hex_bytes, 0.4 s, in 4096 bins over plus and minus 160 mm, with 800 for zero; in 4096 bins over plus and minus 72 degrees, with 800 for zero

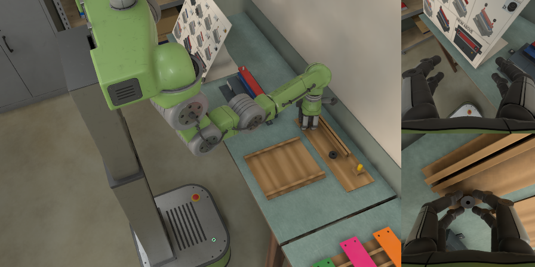R 322 1124 917, 0 100 0, -2 0 -100, 16, tips 18 -17 146, 18 15 146, -18 15 145, -18 -16 146. L -126 1044 1159, 25 62 75, 95 0 -32, 101, tips 18 59 146, 18 -58 147, -18 -58 146, -18 59 147. Base. Camera 1999, -6 78 62, 100 8 0

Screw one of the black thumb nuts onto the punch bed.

7FA7FA80C800800800D4E800800800800800800800800800800800800800800800800800800328800800800800800800800800800800800800800800800
